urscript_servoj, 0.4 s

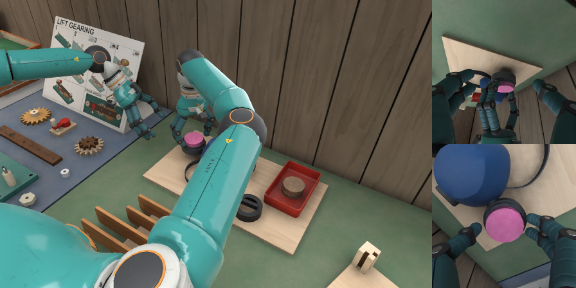R joints 110 36 -78 56 95 -90 -91, 628 -93 76, 1 -1 -100, -69 72 -1, 65, tips 0 -42 146, 12 40 147, -12 40 147. L joints 112 49 -90 69 -46 57 35, 617 25 104, 4 -60 -80, 100 7 0, 86, tips 0 52 146, 12 -51 147, -12 -51 146. Torso joints 431. Base. Camera -99 -353 691, 74 20 -64, 27 -96 2
servoj([1.9271, 0.6289, -1.3551, 0.9717, 1.6578, -1.5715, -1.5816]) # right
rq_move(124) # right
set_thumb([0.000, -0.042, 0.146]) # right
set_index([0.012, 0.040, 0.147]) # right
set_middle([-0.012, 0.040, 0.147]) # right
servoj([1.9578, 0.8628, -1.5717, 1.2094, -0.8062, 0.9908, 0.6160]) # left
rq_move(82) # left
set_thumb([0.000, 0.052, 0.146]) # left
set_index([0.012, -0.051, 0.147]) # left
set_middle([-0.012, -0.051, 0.146]) # left
set_torso([0.431])
set_base([0.000, 0.000, 0.0000])

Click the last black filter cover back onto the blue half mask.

servoj([1.9879, 0.7537, -1.3470, 1.1205, 1.7161, -1.6340, -1.6015]) # right
rq_move(189) # right
set_thumb([0.000, -0.024, 0.146]) # right
set_index([0.012, 0.023, 0.147]) # right
set_middle([-0.012, 0.022, 0.147]) # right
servoj([1.9531, 0.8577, -1.5726, 1.2046, -0.8057, 0.9901, 0.6140]) # left
rq_move(80) # left
set_middle([-0.012, -0.052, 0.146]) # left
set_torso([0.432])
set_base([0.000, 0.000, 0.0004])
